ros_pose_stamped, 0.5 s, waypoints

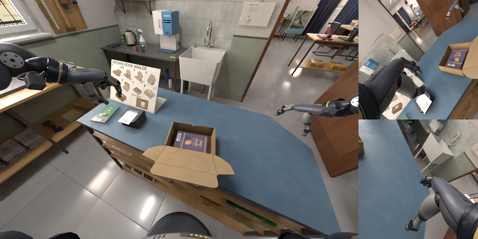R 513 -526 168, -1 0 -100, 96 28 -1, 96, tips 15 -21 118, 21 114 119, 4 115 120, -13 116 117, -28 113 96. L 503 252 325, 16 -20 -97, -62 74 -26, 36, tips 15 -21 124, 24 -72 126, 6 -72 125, -10 -40 66, -21 -39 60. Base. Head 0 46. Camera 131 0 589, 70 0 -72, 0 -100 0
right_pose: {position: {x: 0.5127, y: -0.5260, z: 0.1683}, orientation: {x: -0.601, y: -0.799, z: 0.001, w: 0.005}}
right_gripper: {position: 0.0960}
right_thumb: {thumb_x: 0.0150, thumb_y: -0.0211, thumb_z: 0.1177}
right_index: {index_x: 0.0210, index_y: 0.1143, index_z: 0.1189}
right_middle: {middle_x: 0.0044, middle_y: 0.1152, middle_z: 0.1200}
right_ring: {ring_x: -0.0127, ring_y: 0.1160, ring_z: 0.1167}
right_little: {little_x: -0.0284, little_y: 0.1132, little_z: 0.0958}
left_pose: {position: {x: 0.5028, y: 0.2519, z: 0.3250}, orientation: {x: -0.336, y: 0.932, z: -0.125, w: 0.043}}
left_gripper: {position: 0.0362}
left_thumb: {thumb_x: 0.0149, thumb_y: -0.0209, thumb_z: 0.1240}
left_index: {index_x: 0.0239, index_y: -0.0720, index_z: 0.1256}
left_middle: {middle_x: 0.0064, middle_y: -0.0722, middle_z: 0.1251}
left_ring: {ring_x: -0.0103, ring_y: -0.0404, ring_z: 0.0663}
left_little: {little_x: -0.0211, little_y: -0.0390, little_z: 0.0595}
base: {forward: 0.0000, left: 0.0000, turn_left: 0.000}
head: {pan: -0.001, tilt: 0.800}

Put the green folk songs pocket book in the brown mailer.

right_pose: {position: {x: 0.5147, y: -0.5260, z: 0.1683}, orientation: {x: -0.601, y: -0.799, z: 0.001, w: 0.005}}
right_gripper: {position: 0.0946}
right_index: {index_x: 0.0211, index_y: 0.1151, index_z: 0.1191}
right_little: {little_x: -0.0289, little_y: 0.1137, little_z: 0.0957}
left_pose: {position: {x: 0.5028, y: 0.2519, z: 0.3250}, orientation: {x: -0.336, y: 0.932, z: -0.128, w: 0.040}}
left_gripper: {position: 0.0364}
left_thumb: {thumb_x: 0.0145, thumb_y: -0.0201, thumb_z: 0.1244}
left_middle: {middle_x: 0.0066, middle_y: -0.0714, middle_z: 0.1254}
left_ring: {ring_x: -0.0104, ring_y: -0.0402, ring_z: 0.0666}
left_little: {little_x: -0.0214, little_y: -0.0395, little_z: 0.0589}
base: {forward: -0.0097, left: -0.0011, turn_left: 0.235}
